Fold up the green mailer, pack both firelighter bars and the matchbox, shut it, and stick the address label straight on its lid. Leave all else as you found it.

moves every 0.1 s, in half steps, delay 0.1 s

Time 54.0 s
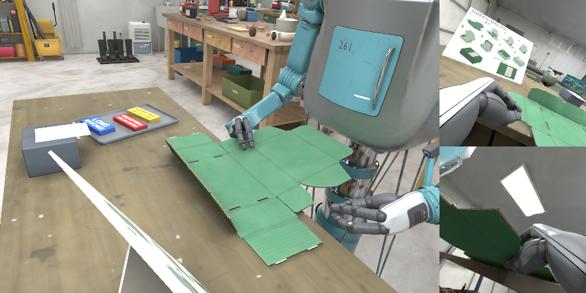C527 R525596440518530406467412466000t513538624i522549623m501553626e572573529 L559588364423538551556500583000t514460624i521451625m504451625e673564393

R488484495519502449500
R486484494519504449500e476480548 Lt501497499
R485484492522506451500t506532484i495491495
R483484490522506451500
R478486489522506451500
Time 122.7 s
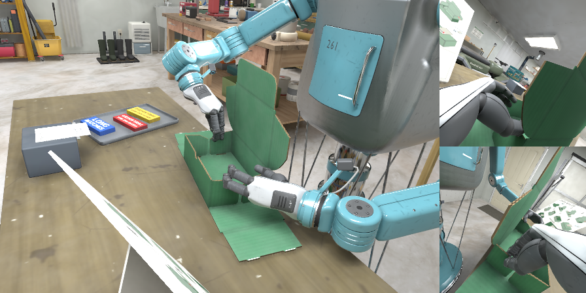C527 R503587434526596499543487411000t515538624i521551626m503549624e511543516 L518584385464517592593516534046t520483625i521423626m504422625e625569368

L502522501501500496500t487500499
Rt502525489i498479490m501493496 Lt487500499m497504499
Rt501511496i499491496m501497498 Lt486501499
Rt500499500i500501500m500501500 Lt485501499m497504500
Rt500499500m500501500 Lt485501498
Rt500498500i500501500m500502500 Lt484501498m498505500
Rt500498500i500502500m500502500 Lt484500498m498505499
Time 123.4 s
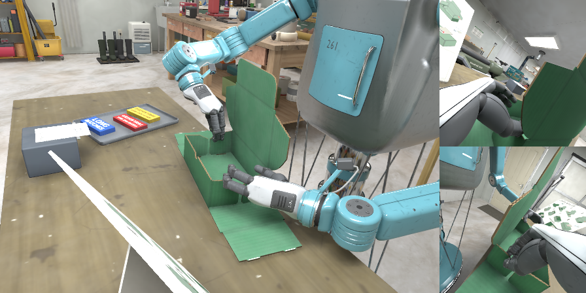C527 R503587434526597499543487411000t515537624i521553626m503551625e511543516 L518583385464517592593515534046t519483625i521423626m504422625e625569368

Rt500496500i500504500m500505500 Lt483501498
Rt500491500i500514500m500512500 Lt482500498
Rt500493500i500512499
Rt500497500i500507499 Lt482500498
Rm501503501 Lt481501498
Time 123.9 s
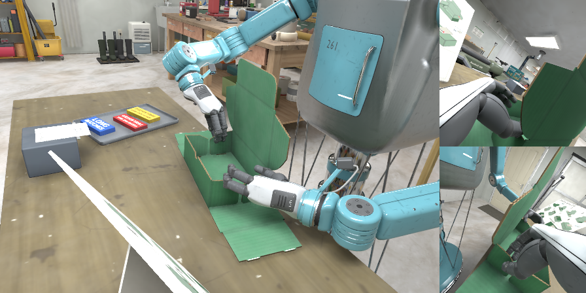C527 R504587434526596499544487411018t515529624i521563626m503561624e511543516 L518583385464517592593515534045t518483624i521423626m504423625e625569368

hold
Lt480501498
Lt480500497m499504500
hold
R498498501 Lt479500497
R498494501502498499500
R494484500 Lm499503499
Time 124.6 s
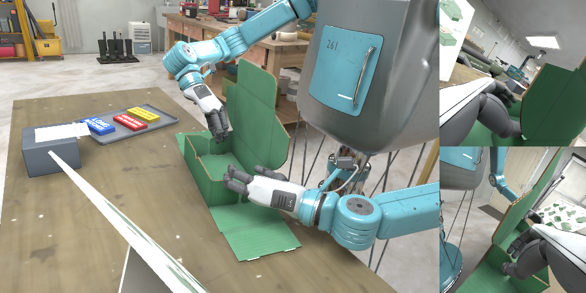C527 R504587434526596499544488411020t515529624i521565625m504564625e511543516 L518583385464517592593514534044t517483624i521423626m504424625e625569367

R489472499 Lt478501497
R489466499
R489470499 Lm499502500
R491480498 Lt478501496
Lt477501496
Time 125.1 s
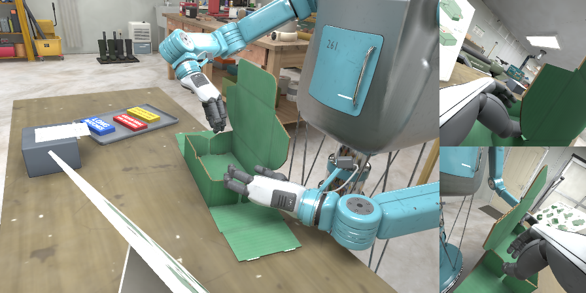C527 R502579434526597500544488411020t515529624i521565625m504564625e509540516 L518583385464517592593514534044t517483624i521423626m504424625e625568367

Lm499502500
hold
Lm499501500
Lt476501497
hold
R497504497 Lt476502496
hold
Lm499501499
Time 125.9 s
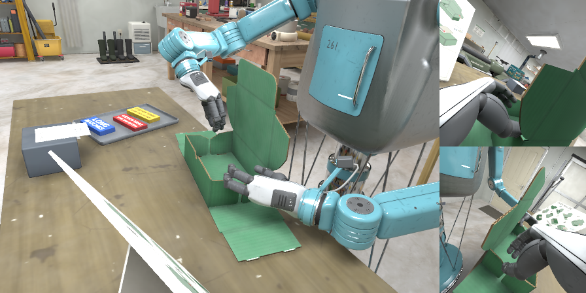C527 R501579434526596500544488411020t515529624i521565625m504564625e509540516 L518583385464517592593513534045t516483624i521423626m504423626e625568367

hold
Lt476502496
R496498501500502500500t500503500i500497500m500498500
R492494510496508501500t501505499m500498499
R486486525488514503500t500501500i500500501m500499500 Lt476503496
R478478541481524505500t500502500i500499500m500499500 L501526502
R471474554472532505500t501508498i500494498m500497499 L501526502498500499500m499501500
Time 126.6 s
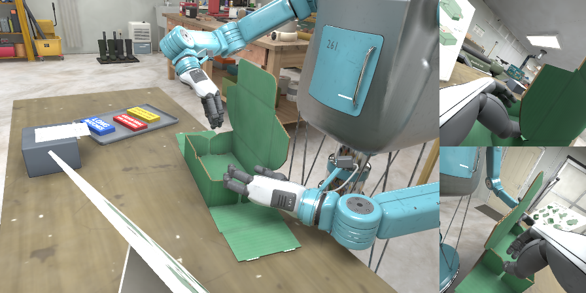C527 R500578437525597495540485409015t515532624i521563625m504562625e510540521 L518583385464517592593513534044t516482624i521423626m504423625e625568367

R463476560466538505500t500499500i500498499m499500500
R457486562462538506500t500498501 Lt477503497
R449504557460536505500i500503501m500501501 L503528503m499501501
R442524553457536501500 Lt478503497
R438540552456534500500 L501528504498500501500
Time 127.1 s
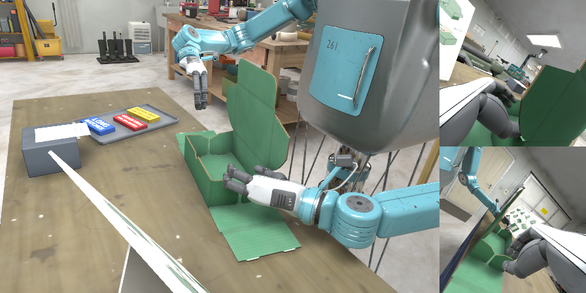C527 R490572451512590459511457410014t515532624i521561625m504562625e523543546 L518583385464517592593512534045t515483625i521423626m504423625e625568367

R442550553461530500500e556544508 Lt479503496
R454558552475520501500 Lm500501500
R468556544488510501500 L502528506
R481544530 Lt480503497
R490528517 L502528506498500501500m499501499
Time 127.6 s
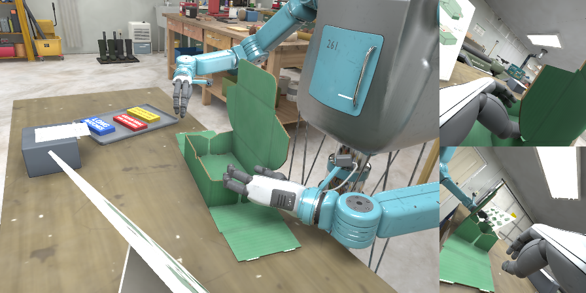C527 R477584464500574433492433426015t515532625i521562625m504562626e535553548 L517583385464517592593512534045t515484624i521423626m504423626e625568367

R494512508
L502526506498500501500
R498502499
Lt481503498
R498508499500502500500 Lm498500500
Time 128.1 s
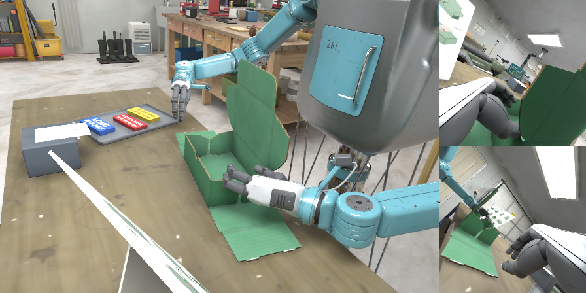C527 R475588467500574433493433426015t515532625i521562625m504562626e535554547 L517583385464518592593511534045t515484624i521423626m505424625e625568366

R498522499 L502528506500500500500
R499536498 L502528506499500498500
R501538496 L502528506499500496500
R502532491500502500500 L502528506501500496500t482502498
R504518484 Lm498500501
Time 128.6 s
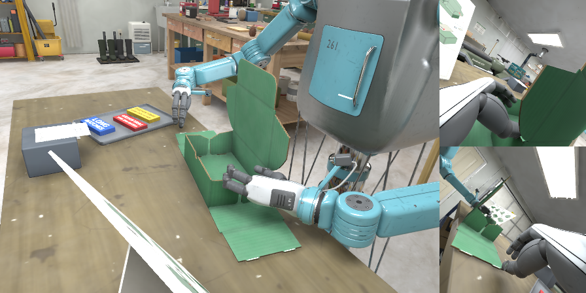C527 R476594466499574433492433426015t515532625i521562625m504562626e536556544 L517583385465518592594510534046t515484625i521423626m505423625e625568366

R505508480 L504528505501500496500t483502497
R504500478 Lt484502497m497501501
R506492478
R507478473 L502528506499500498500t485503498
R509460466501500498500t503506499e494488514
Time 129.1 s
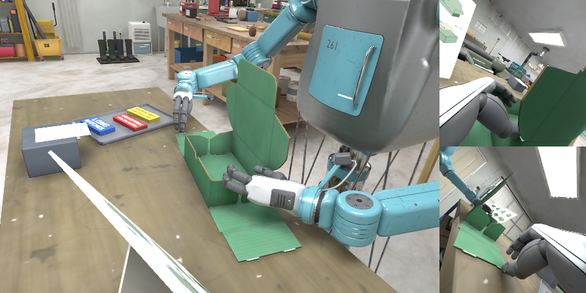C527 R477595463498574433491433426020t513526625i521562625m504562626e537558543 L517583386465518592594509534046t514483624i521423626m505423626e625567365

R512442461503498497500t506511498e485478523 Lt486502498m496501499
R516432452507498496500t509516498 Lt486502498m496501499
R519432441515498496500t511519497
R523438432523498494500t512519497 Lt487502498
R520444428528500495500t507508498
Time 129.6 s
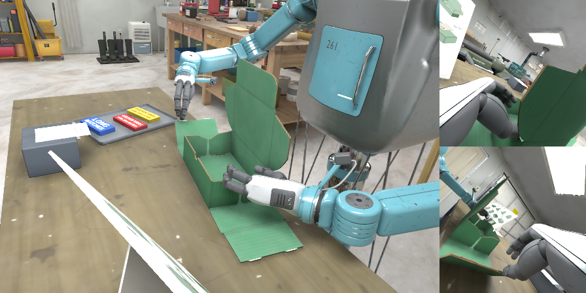C527 R480580454499580440491440420016t512531624i521562625m504562626e531550549 L518583386465518592594509534045t514483624i521423626m504423625e625568365

R516452436528502495500t499497501
R512468447522502496500t497493502
R508482461516500498500 Lt488503499
R503492481 Lm496500500
hold
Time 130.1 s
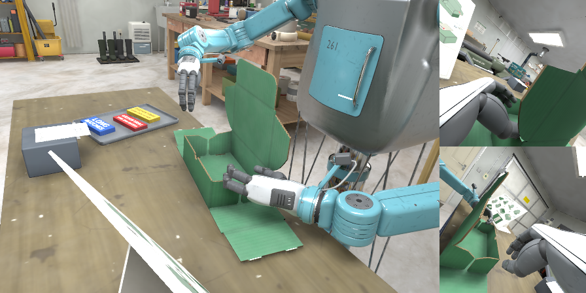C527 R485570439502591459489460409014t516533624i521562625m504562626e518541543 L517583386465518592594509534045t514483624i521423626m504423625e625568366

Rt499499500
hold
R495504505498500501500t499505500i500496500m500495500 Lt489503499
R491508519492500500500
R486512539485500500500t500506500i500495500m500494500
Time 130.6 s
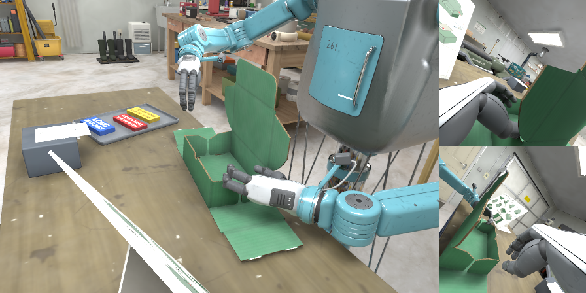C527 R484569440502591459490459409011t515534625i521560625m504560626e518540543 L517583386465518592594510534045t514483624i521423626m504423625e625568366

R478516562478500502500t500505500i500495500m500494500 Lt489503499
R476522579472502505500t500505500i500495500m500494500
R483530588471506506500t500505500i500495500m500495500
R497540586469512508500t500502499m500499499 Lt490503499
R513552577470518510500t501511496i499493497m500496498
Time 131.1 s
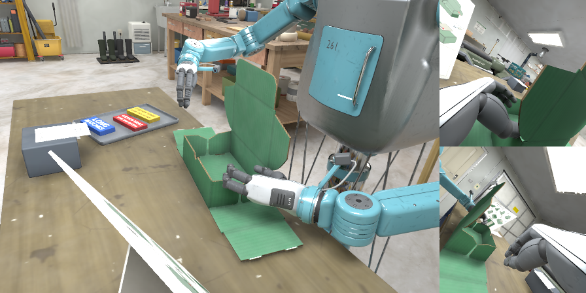C527 R480574458497579439489439422000t515541625i521554626m504551626e531545554 L517583386465518592594510534045t515483624i521423626m504423625e625568366

R523566568474520511500t502522491i499486494m500492496 L502528501m496500501
R519574555480518510500t504528487i499483491m501490495
R512572538486514508500t503519492i499488495m501494497e562542475
R505560517t502509496i500494497m500498499e529526476 Lt490503499
R499540504498502501500t501500499i502498499m499501500e506514484
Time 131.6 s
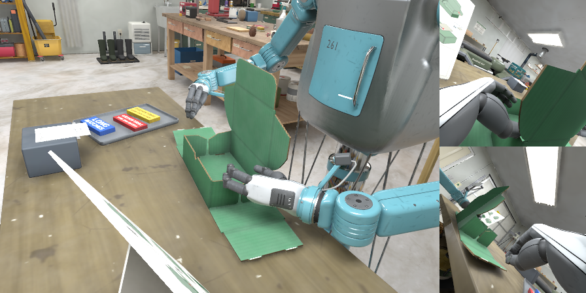C527 R484591473480564426484423438000t514545623i520553625m505549624e554558554 L517583386465518592594510534046t515483624i521423626m504423626e625568366

R498520499t500499500i501499500m499501501e498506492
Rt500500499i500499500e499500498 Lm496501499
Ri500499500 Lt491502499
hold
R499500496501500496500
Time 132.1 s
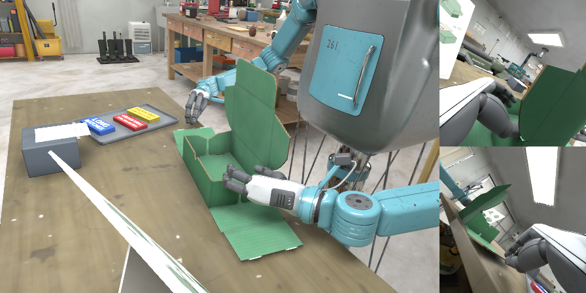C527 R484594474480564426484423438000t515543623i522553626m504550625e555560552 L517583386465518592594510534045t515483624i521423626m504423625e625568366

R500496492503502487500
R502492483504504476500m501500499 Lt491503499
R508488475506504461500t500502500m501499499
R508484469507506448500i500498499
R509482466508508444500
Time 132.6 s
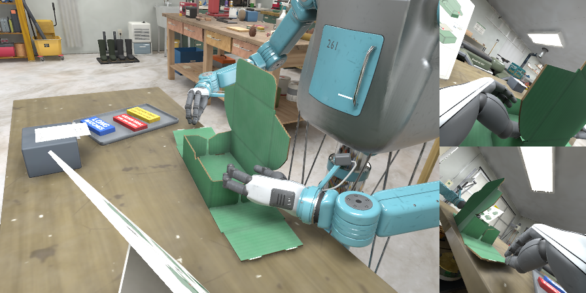C527 R486592470493570428465431436000t515543623i522553626m504550625e553557555 L517583386465518592594510534045t515483624i521423626m504423625e625568366

R511482464507508442500e443446528 Lm495500500
R511482464506508440500
R509484466506508440500i499498500
R513490465505510441500
R519498462499516442500
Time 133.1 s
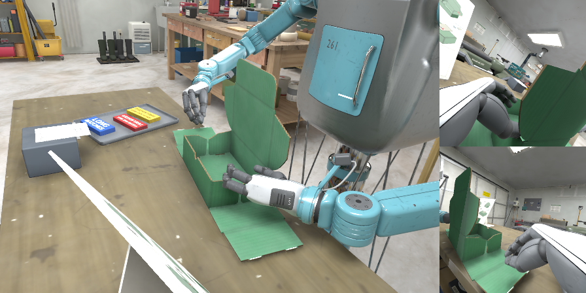C527 R491587461526569432432464437000t515543623i522553626m504550625e538544561 L517583386465518592594510534045t515483624i521423626m504423625e625568366

R528510459492524446500
R538522456485530452500i500498499
R542530457480534458500
R539532460480532466500 Lm496500500
R529526471485526477500
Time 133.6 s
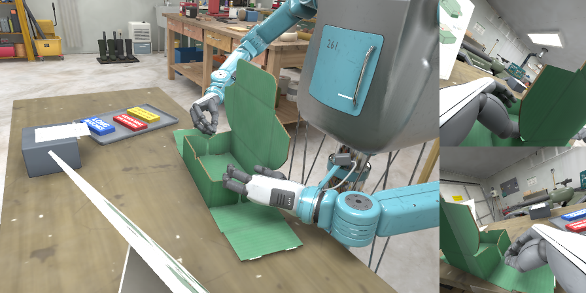C527 R500591450534545418409494459000t515543623i522553626m504550625e537545558 L517583386465518592594511534045t515483624i521423626m504423625e625568366

R516518477492514486500
R505508474496500493500
R496502464499484498500
R491502453500472500500
R494502448500462500500e443500449
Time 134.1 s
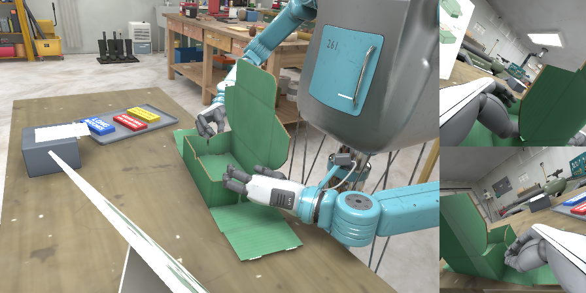C527 R504593442537537415408500460000t515543623i522553625m504550625e539552553 L517583386465518592594510534045t515483624i521423626m504423625e625568366

R503502449500456500500 Lt492503500
R512500453501454502500
R526500460502454499500 Lm496500501
R534500466502458499500t502511497i499492497m500497499
R533502476500468500500t503523490i498485493m500493496 L502528501
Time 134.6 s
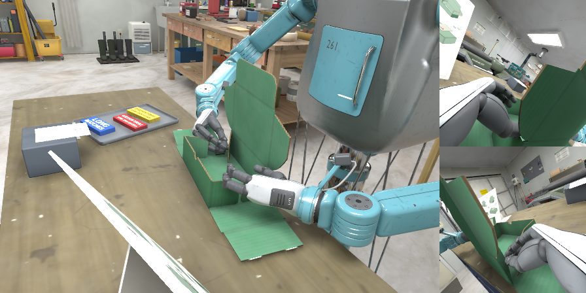C527 R509593431567537436431500427000t515543623i522553625m504550625e527553538 L517583386465518592594511534046t515484625i521423626m504423626e625568366

R525502485500478500500t504529485i498480490m501490495
hold
R505502496
Rm498490494 Lt492501499m496500499
hold
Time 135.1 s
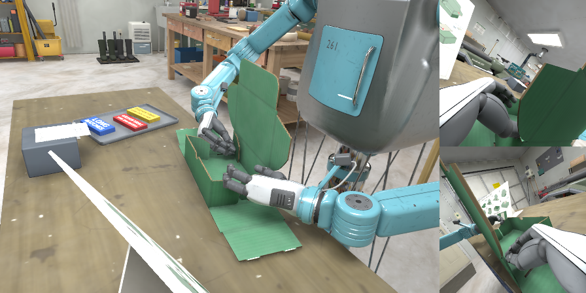C527 R513593428575538446441500419000t515548622i521554626m508550625e524553532 L517583386465518592594511534047t516485625i521423626m504423626e625568366

hold
R487502506500512500500t505523488i499480490m500491495 Lt492500499
R473504516500524500500t504510495i500489495m501498498
R460504529500540500500t502492501i500503499m501508501
R459502540500550500500t502483502i500509500m501509500 Lt491501499
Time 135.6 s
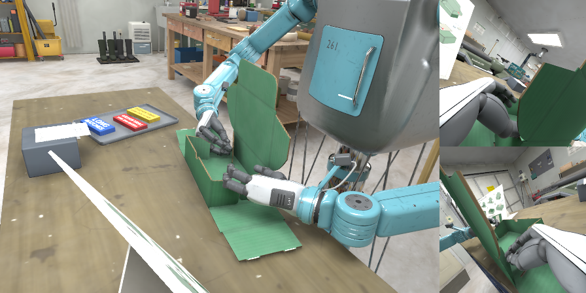C527 R510593430568538437432500426000t514548622i521553625m503550624e526553535 L518583386465518592594511534045t516483625i521423626m504423625e625568366

R467500555500554500500i500508500m500511501
R476500565501548502500
R478492564505528511500 Lt491502499
R473482559510504522500e499456548 Lm496501500
R461472548518484535500e470440535
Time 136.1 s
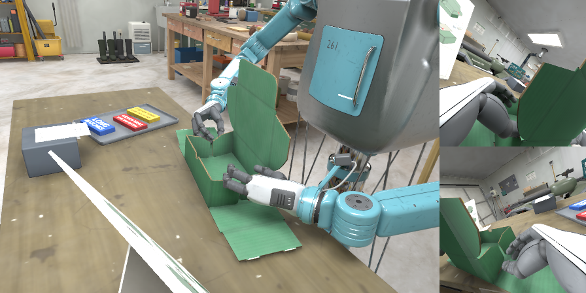C527 R501592445539543418411496456015t515532624i522562625m504562625e536550553 L518583386465518592594511534045t516483624i521423626m504423625e625568366

R457466539522472544500
R455468533521468548500
R455474533518470551500 Lt491502499
R457484531508472554500
R458494528501472556500
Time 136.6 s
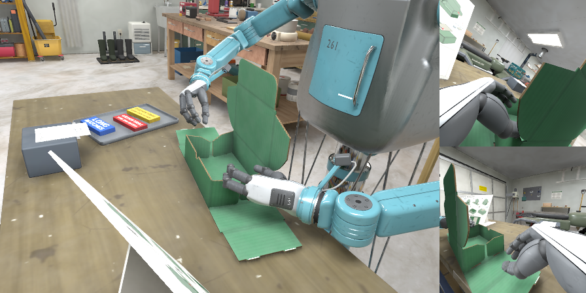C527 R490585457531571437432470433015t515532624i522562625m504562626e529538559 L517583386465518592594511534045t516483624i521423626m504424625e625568366

R460506528494474555500 Lm495500501
R462510527490474555500
R464512527488474555500e512538474
R463512525488476553500
R470510519491482544500
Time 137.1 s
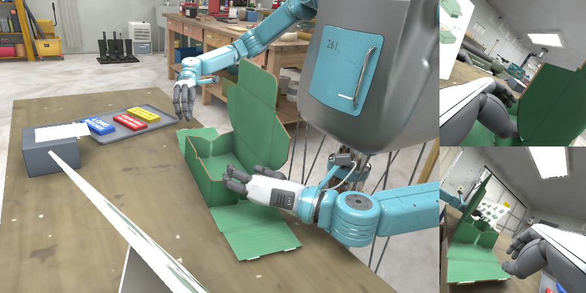C527 R479586465508576436473439425015t515532624i522562625m504562626e534547554 L517583386465518592594511534045t516483624i521423626m504423626e625568366

R480508512496488530500 Lm495500499
R489506507498492515500
R494504502
hold
Lt490503500
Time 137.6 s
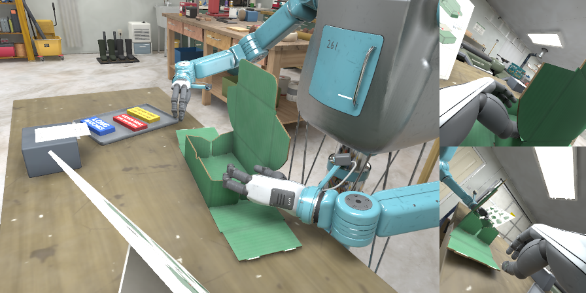C527 R475588467499574433492433426015t515532624i522562625m504562626e534551550 L517583386465518592594511534045t516483624i521423626m504423625e625568366

R497504497
R501516496 Lm496500500
R502532493500502500500
R505538486 Lt491502499
R507536479
R509520471
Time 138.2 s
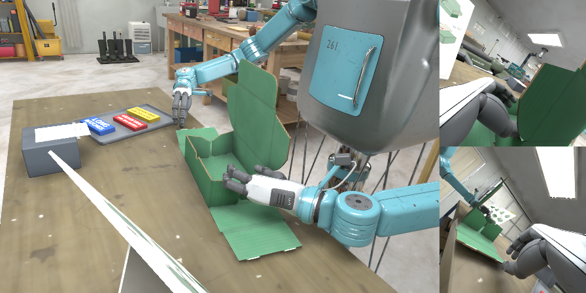C527 R476594465499574433491433427015t515532624i522562625m504562626e534553547 L517583386465518592594511534046t515484625i521423626m504423625e625568366

R509502466
R511486464 Lt491501498
R509474464502500499500e494490508
R510456462504500499500e486478518
R511442458510500499500t500501501
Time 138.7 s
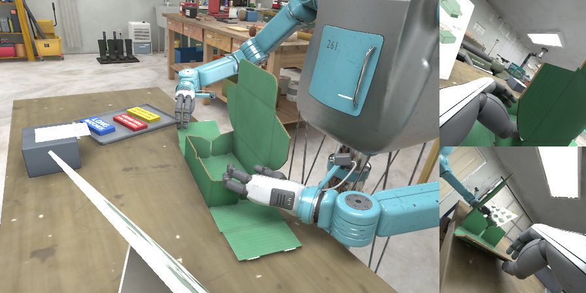C527 R479591457499575433491434426016t515531624i522562625m504562626e534554546 L517583386465518592594511534045t516483624i521423626m504423625e625568366

R511438449518500497500
R513442442524500496500
R517448435528500496500 Lt491503500
R517456433532500495500t500503499
R513468442528500495500t501503499
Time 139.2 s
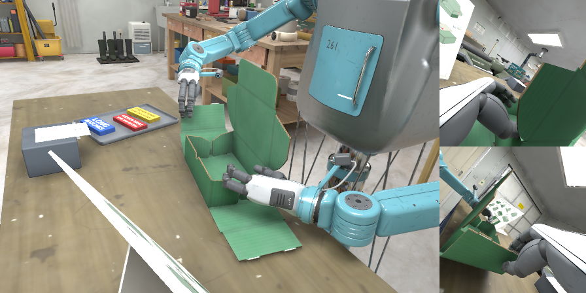C527 R484576443500587450490450414016t514531625i522562625m504562626e523541548 L517583386465518592594511534045t515483624i521423626m504423625e625568366

R509482458519500495500 Lm496500501
R506492476510500497500
Rt504508498
Rt505510498
Rt506512498 Lm496500500
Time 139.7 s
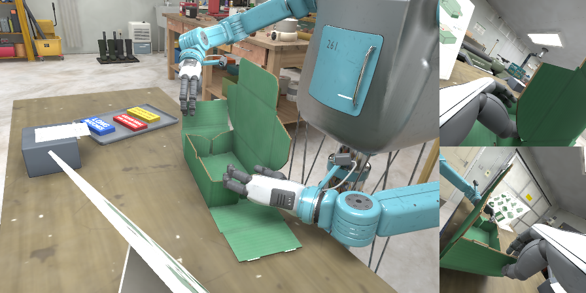C527 R485572437501592462489462408022t512525625i522562625m504562626e514534543 L517583386465518592594511534046t515484624i521423626m504423626e625568366

Rt506513498
Rt507514498
Rt507514497 Lm496500499
Rt507513497
Rt507512497
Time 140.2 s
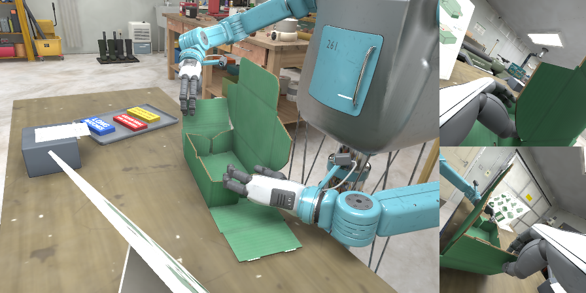C527 R485572437501592461489462408016t514531624i522562625m504562626e514534543 L517583386465518592593510534046t515484624i521423626m504423625e625568366

hold
hold
Rt504506499
Rt503505499
Rt503504499 Lt491501499m496500501
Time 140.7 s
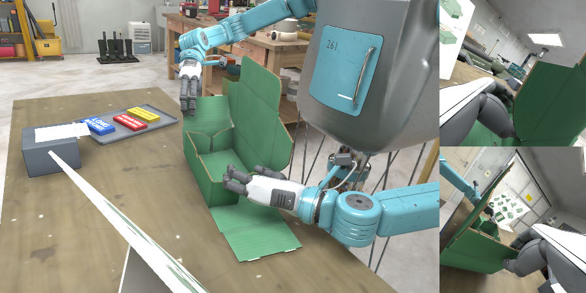C527 R486572437501592461489462408011t517536623i522562625m504562626e514534542 L518583386465518592593510534046t515484624i521423626m504423625e625568366

Rt502503499 L498502499500500500500
Rt502502499
Rt501501500 L498506499t493501499
Rt501500500 Lm498499500
Lt496500500
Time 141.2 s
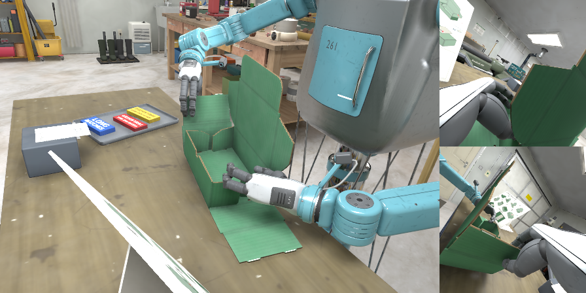C527 R486572436502592461489462408012t517535624i522562625m504562626e514534542 L517582385465519592593511534046t512484624i521423626m501424626e625568366

Rt501500500 L499500498500500500500t497500500m499499500
Rt500500501 Lt498500500
Lt499500500m500499500
Rt499500500 Lt501500500m501499500
L500500500500500500500t502500500
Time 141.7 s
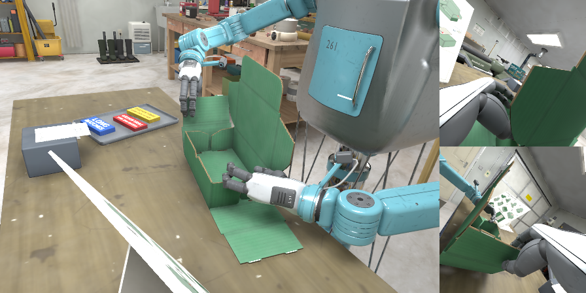C527 R486572436502592461489462408014t516532625i522562625m504562626e514535542 L517582385465519592593512534046t510484624i521423626m501423626e626568365

Lt502500500m501500499
Lt503500500m501501499
Lm502501500
Lt502499500m502501500
R498500507498500501500t500500499 L501510502501500498500t502501500i500499500m502499500
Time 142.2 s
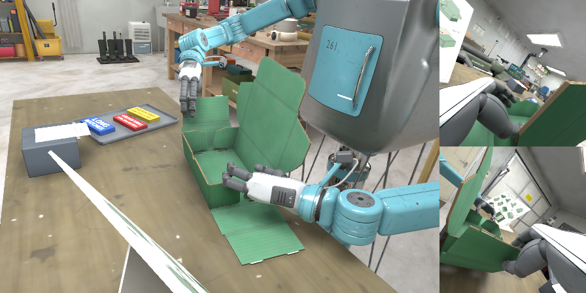C527 R486573436502592461489461408014t515532624i522562625m504562626e514535542 L517581385465519592593512534046t514484624i521423626m503423625e626568365

R492500523492500500500 L504528505503500495500
R485500545484500502500 L504536507504500493500
R476502573476500502500 L504530507t497501500m499499500
R474508588472502504500
R482520592471506506500t500500501 L501524502t492503500m496498501
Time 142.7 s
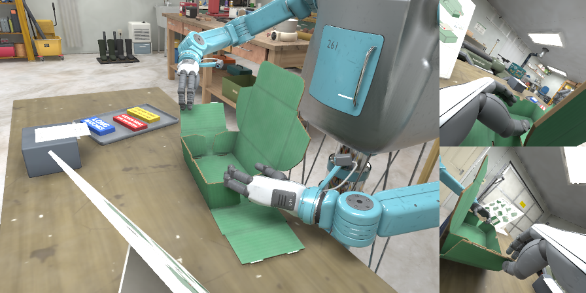C527 R482572448501586449490449415015t515532624i522562625m504562626e520536550 L518584386465518592593510534045t522483624i521422626m508423625e626568367

R495534588469512508500 Lt490503500m495497501
R512552582468518511500 Lt488504500
R520568571472522512500 Lt487504500m494498501
R516578560478520510500e603574484 Lt486504499m494498500
R511574541485514506500 Lt486503499m494498500
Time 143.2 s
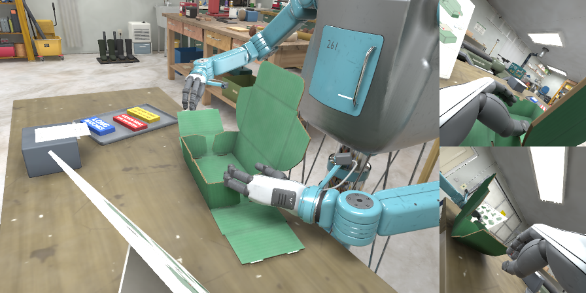C527 R483583469485568429484427434015t515532625i522562625m504562626e544549560 L518583386465518592593510534047t520484625i521422626m507422626e626568366

R505562517 Lt486503499m494498500
R499540502 Lt485504499
R497520497 Lt485504498m494497500
Lt485504498
L502530499t485504498m494496500
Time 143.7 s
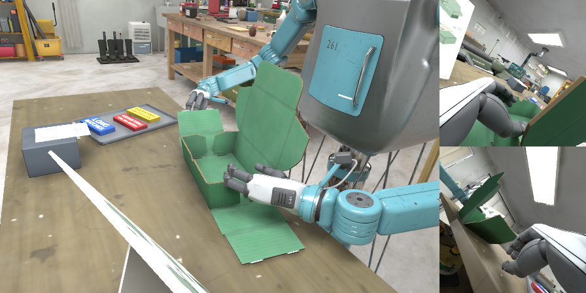C527 R485594473480564426483423438015t515532625i522562625m504562626e554559554 L518583386464519592593510534046t517484625i521422626m506423625e626568366

R497500497500500500500 Lt485505498m493496500
Lt485505498
Lt485505498
Lt485505498
hold
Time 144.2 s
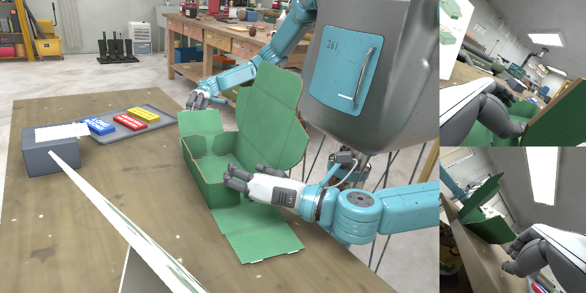C527 R485594473480564426483423438015t515532625i522562625m504562626e554559554 L518583386464519592593511534047t516484624i521422626m504422625e626568366

R496502499 Lt485506498m494496500
hold
hold
R495500497
hold
Rt500503500i500498500m500497500 Lt491500500i500503500m497500501
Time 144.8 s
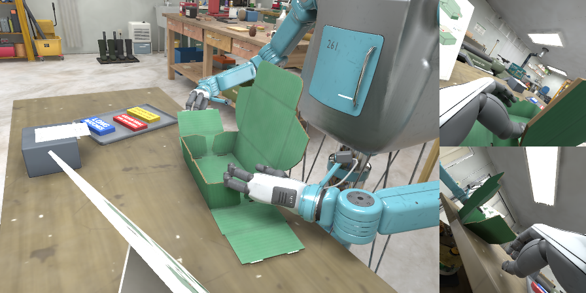C527 R484594473480564426483423438015t515532625i522562625m504562626e554559554 L518583386464519591593511534048t516485624i521422626m504422625e626568366

R497502490t500506500i500496500m500494500 Lt497495500i500505500m499504500
R500500484i500496500 Lt499495500i500505500m500505500
R500498477500498500500t500505500i500495500m500494500 Lt498495500i500506500m499505500
R501498473t500505500i500495500m500494500 Lt496500500i500502500m498500500
R500498471500498500500t500505500i500495500m500494500 Lt495491498i499508498m497502499
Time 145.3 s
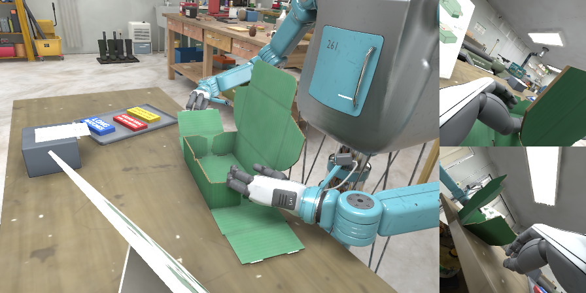C527 R485593470481564426484423438003t515538625i522557625m504555626e553559553 L518584386465519592593510534031t521476624i521429626m507431625e626568366

R502498470t500504500i499495500 L498522499t497479494i499515496m498505498
R501498475500498500500t500504499i499498499m500498499 Lt497477493i499516496m498506499
R501498481t501514495i499492497m501496498 Lt497487496i500509498m498502500
R499500488t502524490i499486494m501493496 Lt497502501i500499501m498499501
Rt502519492i499488495m501494497 Lt496509504i500495502m498497502
